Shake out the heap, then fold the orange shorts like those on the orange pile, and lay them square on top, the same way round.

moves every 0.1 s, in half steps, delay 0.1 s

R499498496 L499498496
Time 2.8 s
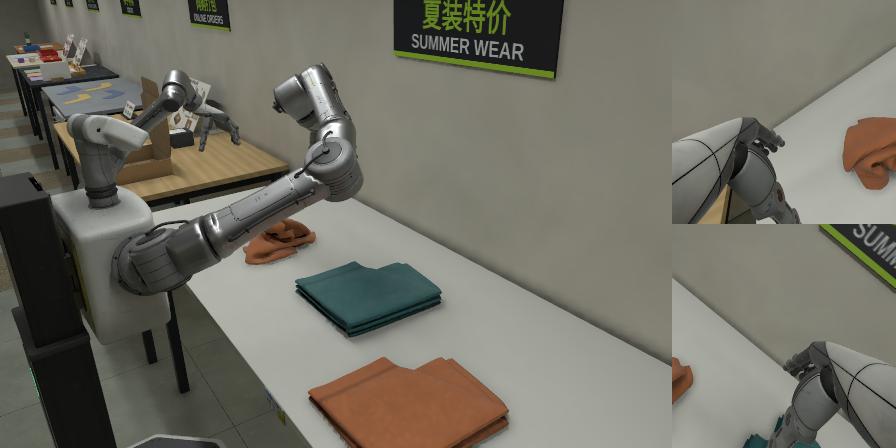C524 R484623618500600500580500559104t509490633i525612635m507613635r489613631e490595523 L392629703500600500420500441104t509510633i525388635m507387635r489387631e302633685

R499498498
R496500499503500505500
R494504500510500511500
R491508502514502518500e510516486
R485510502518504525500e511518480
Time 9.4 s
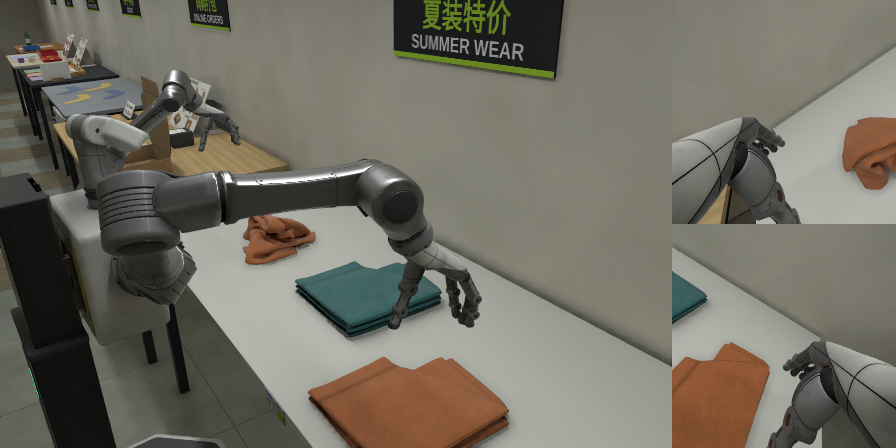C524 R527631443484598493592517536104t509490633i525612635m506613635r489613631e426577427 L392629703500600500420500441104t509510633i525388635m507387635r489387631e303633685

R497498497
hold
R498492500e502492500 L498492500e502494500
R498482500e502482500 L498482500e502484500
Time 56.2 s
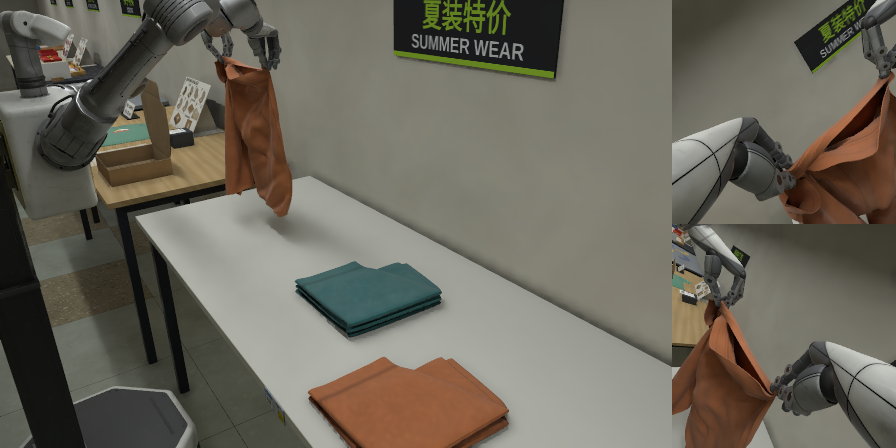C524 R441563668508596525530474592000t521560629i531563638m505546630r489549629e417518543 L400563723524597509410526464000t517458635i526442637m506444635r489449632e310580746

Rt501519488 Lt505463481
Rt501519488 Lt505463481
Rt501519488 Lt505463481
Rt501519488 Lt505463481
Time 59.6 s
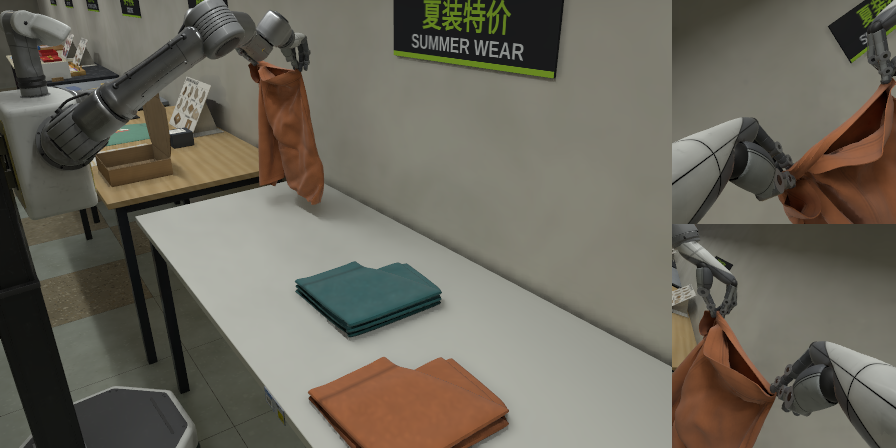C524 R461572710514589543528455585000t521560629i531562638m505546630r489549629e426531580 L421572764542589516417545468000t517458634i526442637m506443635r489449632e308593746

R524564527509500496500t501519488 L519562530504498491500t505463481
R509570504504500499500t501519488 L504568509503500497500t505463481
R497574489t501519488 L494574492t505463481
R485578478498500500500t501519488 L485578480500500502500t505463481
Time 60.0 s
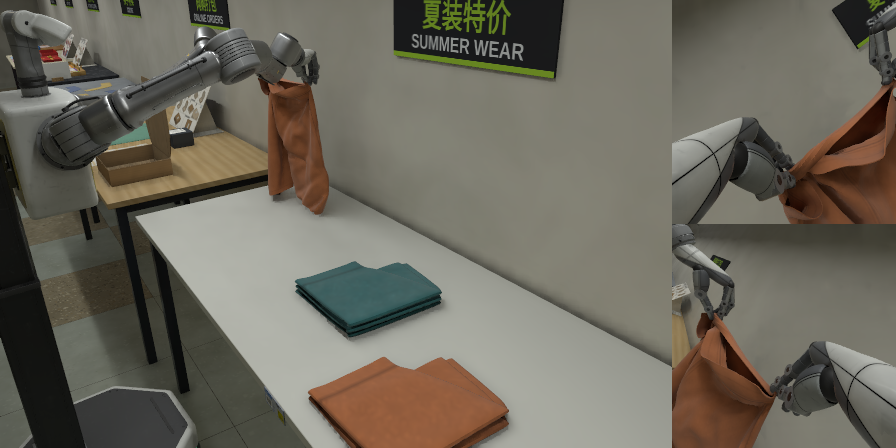C524 R466587717515587546528451583000t521560629i531562638m505546630r489549629e435551584 L425588772545587518419549468000t517458634i526442637m506443635r489449632e306604745

R482582473496500501500t501519488 L480580474499500504500t505463481
R481580470495500503500t501519488 L478578474499500506500t505463481
R479576470493500502500t501519488e514548487 L478574472498500508500t505463481
R475574467493500502500t501519488e510536484 L477570469496500507500t505463481
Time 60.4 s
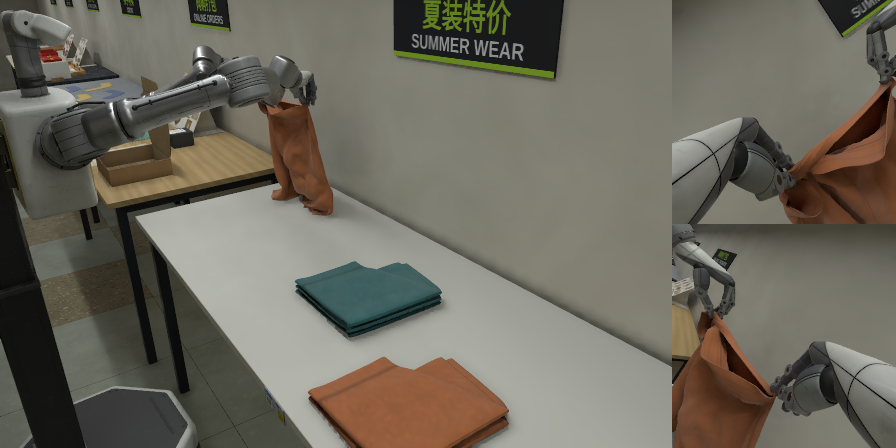C524 R462604712514589544528454584000t521560629i531562638m505546630r489549629e439563580 L421604767543589517417546468000t517458634i526442637m506443635r489449632e301615744

R473570462493500502500t501519488e510536484 L474568464496500507500t505463481
R472566458491500502500t501519488e510538476 L471564462498500508500t505463481
R470566455491500504500t501519488e509538480 L470564457498500510500t505463481
R469566453493500504500t501519488e508536477 L468564455496500509500t505463481
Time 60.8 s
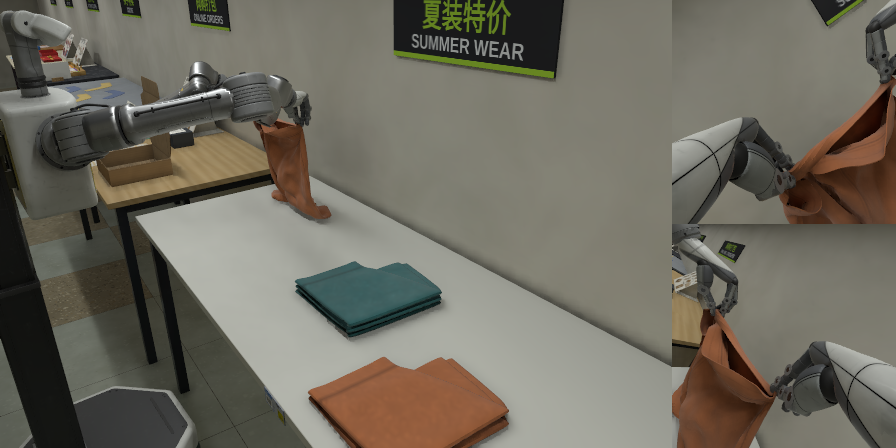C524 R457616706514591540529458586000t521560629i531562638m505546630r489549629e441568575 L417616761539591515416542467000t517458634i526442637m506443635r489449632e296621743

R467566450493500502500t501519488 L467564452496500507500t505463481
R465564450491500502500t501519488 L465564452498500508500t505463481
R464562447491500504500t501519488 L465560452498502510500t505463481
R464562447491500504500t501519488 L463560449498502510500t505463481
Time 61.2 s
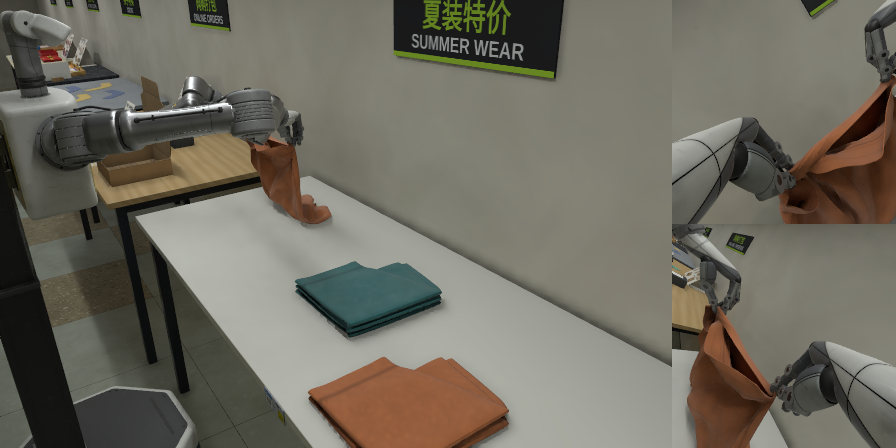C524 R451629697512593535529463588000t521560629i531562638m505546630r489549629e442576569 L410630751534593514414537466000t517458635i526443637m506444635r489449632e290629740

R464562447491500502500t501519488 L464560447496500507500t505463481
R466562446491500502500t501519488e503526474 L464562447496500507500t505463481e475532485
R466562446491500504500t501519488 L466562448498500510500t505463481
R466560448491500504500t501519488 L465562450498500510500t505463481
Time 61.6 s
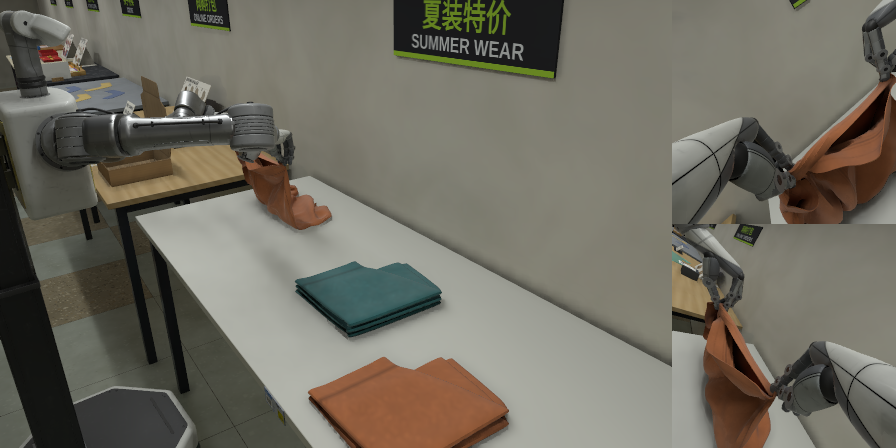C524 R443642686510595530530469590000t521560629i531562638m505546630r489549629e443582562 L403642741529595511412531465000t517458635i526443637m506444635r489449632e284636737

R466562448491500502500t501519488 L467562450496500509500t505463481
R468564448491500502500t501519488 L467562452496502509500t505463481
R469564451491500504500t501519488 L469562451498502510500t505463481
R469564451491500504500t501519488e497528481 L469564453498500510500t505463481
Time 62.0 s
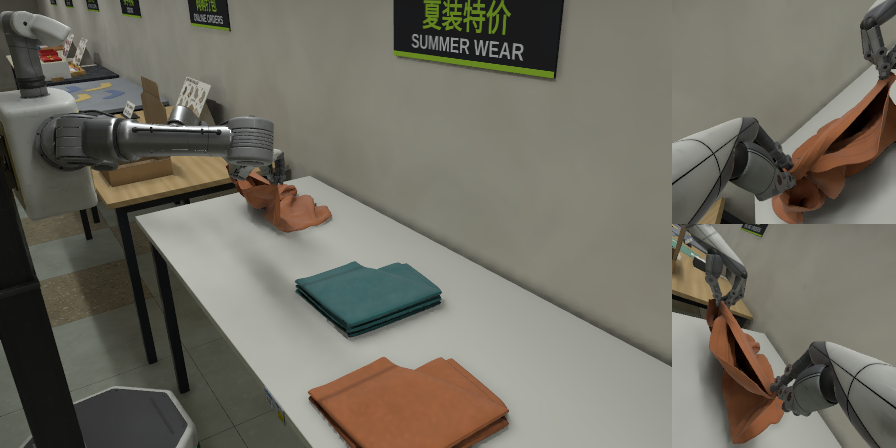C524 R436655676508597524530474592000t521560629i531562638m505546630r489549629e443589556 L396655730523597509410525465000t517458635i526443637m506444635r489449632e279643733

R470564449491500504500t501519488e496526483 L469564451496500509500t505463481
R470564449491500504500t501519488 L469564451496500509500t505463481
R470566447489500503500t501519488 L469566451496500509500t505463481
R470562447489500501500t501519488 L470562449498500510500t505463481
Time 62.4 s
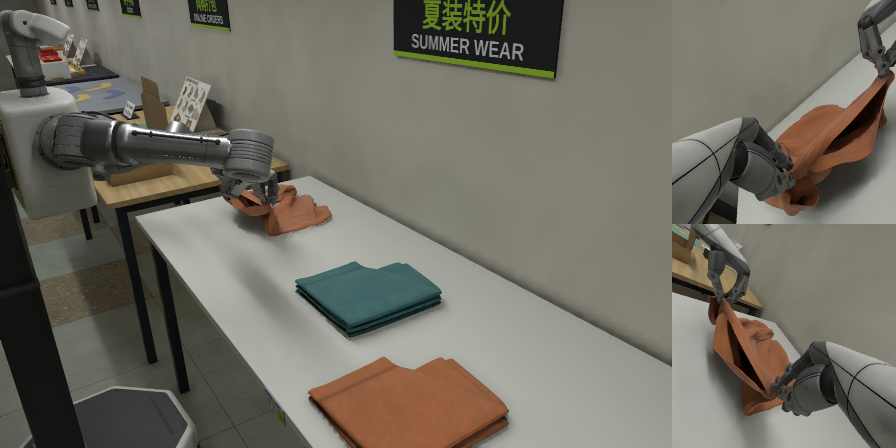C524 R429670665505598518531482593000t521560629i531562638m505546630r489549629e442597551 L389670719517598506408518464000t517458635i526443637m506444635r489449632e274652726

R470558447491502502500t501519488 L468558446498500510500t505463481
R469556445491502504500t501519488 L468554446496500509500t505463481
R467552442491500504500t501519488e493520478 L467552444496500509500t505463481
R466546438491500502500t501519488 L466546440498502508500t505463481
